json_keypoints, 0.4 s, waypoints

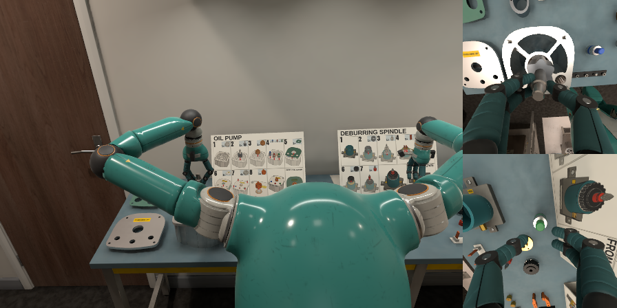R 534 -514 120, 0 -1 -100, 99 -14 0, 37, tips 0 -28 145, 12 27 147, -12 27 147. L 382 339 240, 0 -1 -100, -12 -99 1, 14, tips 0 17 144, 12 -15 146, -12 -13 146. Base. Camera -548 144 828, 88 7 -46, 4 -100 -6
{"right": {"points": [534.8, -512.6, 239.9, 506.0, -509.9, 120.0, 562.8, -517.8, 119.9], "thumb": [0.0, -27.6, 145.4], "index": [11.5, 26.8, 146.5], "middle": [-11.5, 26.8, 146.5]}, "left": {"points": [381.8, 339.4, 359.8, 380.0, 321.9, 239.9, 384.1, 355.5, 239.7], "thumb": [0.0, 16.8, 144.3], "index": [11.5, -15.4, 146.3], "middle": [-11.5, -12.9, 146.1]}, "base": [0.0, 0.0, 0.000]}

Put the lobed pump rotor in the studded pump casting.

{"right": {"points": [534.4, -512.8, 239.7, 505.5, -510.1, 119.8, 562.6, -518.0, 119.7], "thumb": [0.0, -28.0, 146.0], "index": [11.5, 27.4, 147.0], "middle": [-11.5, 27.4, 147.0]}, "left": {"points": [376.0, 335.6, 355.0, 378.0, 329.9, 234.7, 380.5, 349.7, 235.5], "thumb": [0.0, -9.7, 130.6], "index": [11.5, 7.5, 135.4], "middle": [-11.5, 8.0, 136.2]}}
